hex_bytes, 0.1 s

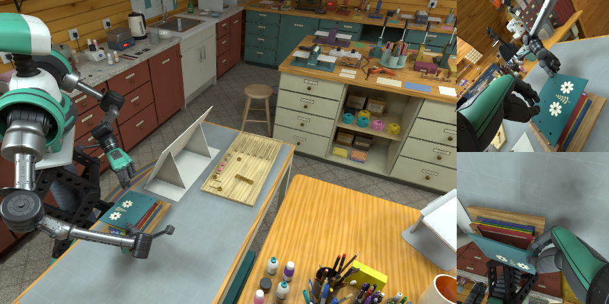R -350 872 676, -58 6 81, -2 100 -9, 0, tips 15 41 124, 24 54 126, 6 54 125, -10 43 56, -22 42 51. L -390 796 818, 18 97 -19, -61 26 75, 3, tips 15 -38 125, 24 -56 125, 6 -56 125, -10 -40 66, -22 -39 60. Base. Camera 977, 1 61 79, 100 -1 0

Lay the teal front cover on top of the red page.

83E80B82E7F680C806FFF800800800800800800800800800800800800800800800800800800800800800F6F800800800800800800800800800800800800800800800800800800
